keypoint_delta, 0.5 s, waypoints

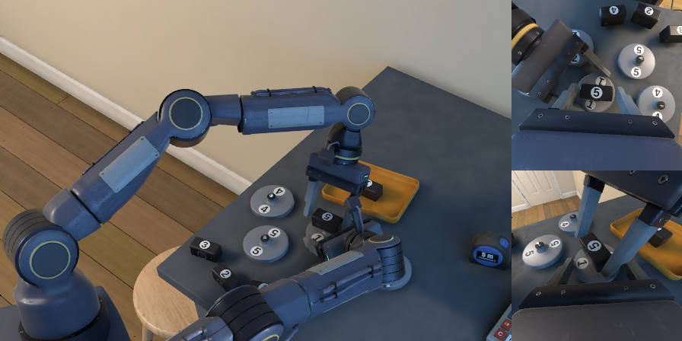R 11 1274 1095, -38 52 76, 89 0 45, 89. L 6 1239 1104, -28 86 -42, -83 0 56, 73. Camera 2162, -8 70 71, 99 11 0

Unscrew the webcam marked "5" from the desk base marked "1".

R499500500515500507488500493 L500500499522501487478501516
